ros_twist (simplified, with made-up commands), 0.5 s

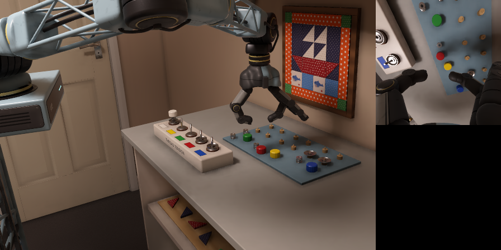R 748 1 118, -1 1 -100, 100 -9 -1, 46, tips 0 -36 158, 30 122 159, 0 33 160, -30 124 157. Base. Camera 351 -1066 541, 15 93 -35, 98 -19 -8

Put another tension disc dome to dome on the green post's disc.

twist: {linear: {x: 0.197, y: -0.106, z: -0.067}, angular: {x: 0.00, y: 0.00, z: -0.47}}
gripper: {position: 0.046}
thumb: {thumb_x: 0.000, thumb_y: 0.000, thumb_z: 0.000}
index: {index_x: 0.000, index_y: 0.000, index_z: 0.000}
middle: {middle_x: 0.000, middle_y: 0.000, middle_z: 0.000}
ring: {ring_x: 0.000, ring_y: 0.000, ring_z: 0.000}
cmd_vel: {linear: {x: 0.000, y: 0.000}, angular: {z: 0.000}}
